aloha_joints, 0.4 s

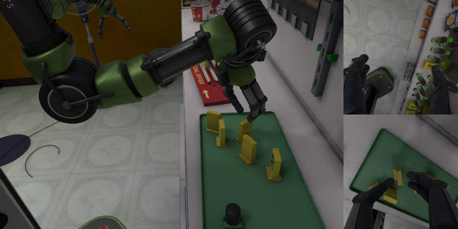R joints 35 4 106 35 -111 71, 464 -426 1067, 20 -19 -96, -16 -97 16, 27, tips 0 -23 145, 12 21 147, -12 22 146. L joints 33 29 67 41 -74 106, 640 496 1054, 14 3 -99, 82 -56 10, 126, tips 0 75 145, 12 -74 147, -12 -74 147. Torso joints 841. Base. Camera 7 -724 1438, 50 65 -57, 75 -66 -10
[0.583, 0.505, 1.163, 0.719, -1.286, 1.854, 1.00, 0.000, 0.075, 0.145, 0.012, -0.074, 0.147, -0.012, -0.074, 0.147, 0.620, 0.075, 1.845, 0.618, -1.933, 1.237, 0.22, 0.000, -0.023, 0.145, 0.012, 0.021, 0.147, -0.012, 0.022, 0.146, 0.841, 0.000, 0.000, 0.000]

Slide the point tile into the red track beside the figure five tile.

[0.583, 0.505, 1.164, 0.719, -1.286, 1.854, 1.00, 0.000, 0.075, 0.145, 0.012, -0.074, 0.147, -0.012, -0.074, 0.147, 0.618, 0.066, 1.738, 0.593, -1.855, 1.163, 0.13, 0.000, -0.018, 0.145, 0.012, 0.015, 0.147, -0.012, 0.018, 0.146, 0.841, 0.000, 0.000, 0.000]
